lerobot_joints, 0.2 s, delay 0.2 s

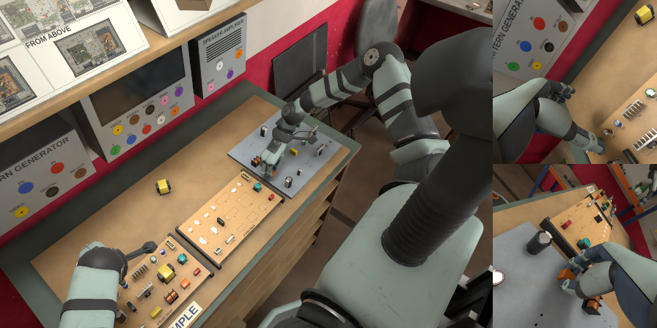R joints 118 38 13 96 -5 -37 -112, 455 -236 39, -1 0 -100, 0 100 0, 12, tips 12 27 104, 20 52 105, 6 53 105, -8 34 55. L joints 137 57 35 116 45 14 -39, 508 301 157, 0 0 -100, -100 0 0, 81, tips 13 10 103, 18 -89 104, 3 -89 105, -11 -90 102. Torso joints 707. Base. Camera 93 338 904, 40 -49 -78, -75 -66 3
{"right_j1.pos": 118.4, "right_j2.pos": 38.1, "right_j3.pos": 12.9, "right_j4.pos": 95.8, "right_j5.pos": -5.3, "right_j6.pos": -36.6, "right_j7.pos": -111.8, "right_grip.pos": 15, "right_thumb_x.pos": 12.5, "right_thumb_y.pos": 27.3, "right_thumb_z.pos": 104.4, "right_index_x.pos": 20.1, "right_index_y.pos": 51.6, "right_index_z.pos": 105.1, "right_middle_x.pos": 5.5, "right_middle_y.pos": 52.8, "right_middle_z.pos": 104.6, "right_ring_x.pos": -8.3, "right_ring_y.pos": 33.9, "right_ring_z.pos": 54.5, "left_j1.pos": 136.8, "left_j2.pos": 56.9, "left_j3.pos": 35.1, "left_j4.pos": 116.3, "left_j5.pos": 44.7, "left_j6.pos": 13.8, "left_j7.pos": -39.1, "left_grip.pos": 100, "left_thumb_x.pos": 12.6, "left_thumb_y.pos": 10.3, "left_thumb_z.pos": 103.3, "left_index_x.pos": 17.8, "left_index_y.pos": -89.0, "left_index_z.pos": 104.3, "left_middle_x.pos": 3.4, "left_middle_y.pos": -89.5, "left_middle_z.pos": 105.3, "left_ring_x.pos": -10.6, "left_ring_y.pos": -90.1, "left_ring_z.pos": 102.1, "t1.pos": 707.4, "forward.pos": 0.0, "left.pos": 0.0, "turn_left.pos": 0.0}

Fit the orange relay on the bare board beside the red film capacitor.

{"right_j1.pos": 120.8, "right_j2.pos": 38.5, "right_j3.pos": 12.3, "right_j4.pos": 97.2, "right_j5.pos": -4.8, "right_j6.pos": -37.0, "right_j7.pos": -111.3, "right_grip.pos": 0, "right_thumb_x.pos": 13.9, "right_thumb_y.pos": 39.6, "right_thumb_z.pos": 100.4, "right_index_x.pos": 19.3, "right_index_y.pos": 44.4, "right_index_z.pos": 103.4, "right_middle_x.pos": 5.5, "right_middle_y.pos": 47.9, "right_middle_z.pos": 103.4, "right_ring_x.pos": -8.3, "right_ring_y.pos": 33.9, "right_ring_z.pos": 50.5, "left_j1.pos": 136.9, "left_j2.pos": 56.9, "left_j3.pos": 35.1, "left_j4.pos": 116.3, "left_j5.pos": 44.7, "left_j6.pos": 13.8, "left_j7.pos": -39.1, "left_grip.pos": 100, "left_thumb_x.pos": 12.6, "left_thumb_y.pos": 10.3, "left_thumb_z.pos": 103.3, "left_index_x.pos": 17.8, "left_index_y.pos": -89.0, "left_index_z.pos": 104.3, "left_middle_x.pos": 3.4, "left_middle_y.pos": -89.5, "left_middle_z.pos": 105.3, "left_ring_x.pos": -10.6, "left_ring_y.pos": -90.1, "left_ring_z.pos": 102.1, "t1.pos": 707.4, "forward.pos": -0.2, "left.pos": 0.0, "turn_left.pos": 0.0}
